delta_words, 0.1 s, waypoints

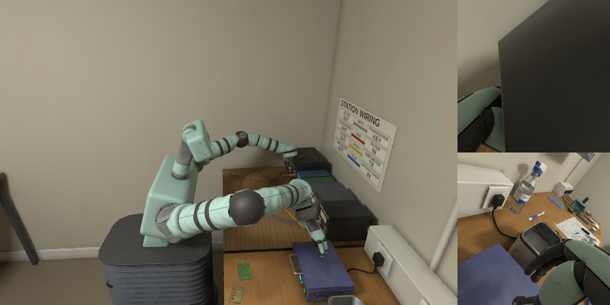R 278 662 633, 17 98 3, 19 0 -98, 28, tips 13 18 104, 20 59 106, 6 59 105. L 351 773 1392, 16 99 2, 11 1 -99, 12, tips 13 -24 106, 18 -49 105, 4 -49 104. Base. Camera 822, -2 42 91, 100 4 0

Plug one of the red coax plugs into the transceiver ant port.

R left 14 up 8 near 9 ccw 10 open 1t500500500i499500500m499499499 L left 6 up 22 near 1 tipaway 0 open 3t501501499i500497500m500498500 B500500499
